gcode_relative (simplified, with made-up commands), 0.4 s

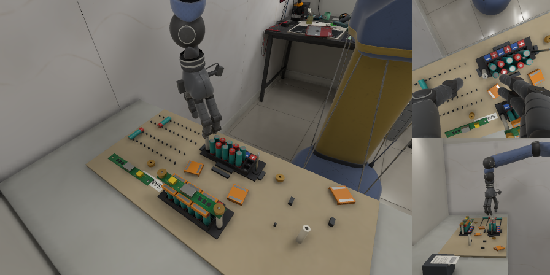R 719 -574 138, -6 3 -100, 56 83 -1, 75, tips 0 -49 177, 15 48 178, -15 48 178. Base. Camera 1147 -312 529, -64 -37 -67, -46 88 -5

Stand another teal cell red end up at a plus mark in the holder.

G91 G1 X-14.4 Y-49.8 Z-6.0 A-0.8 B-0.7 C-16.3 S75.3
